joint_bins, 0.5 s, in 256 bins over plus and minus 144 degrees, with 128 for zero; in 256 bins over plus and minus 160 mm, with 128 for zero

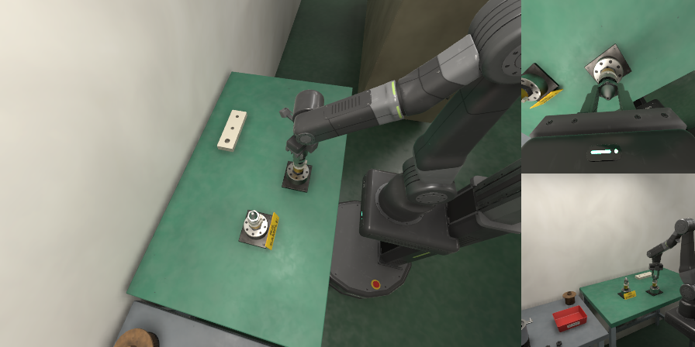R joints -5 20 104 0 56 -145, 434 -29 1001, 0 1 -100, -50 -87 0, 33. Torso joints 467. Base. Camera 416 417 1683, 17 -45 -88, -96 -26 -6

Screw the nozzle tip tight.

128 128 128 128 128 180 0 128 128 128 128
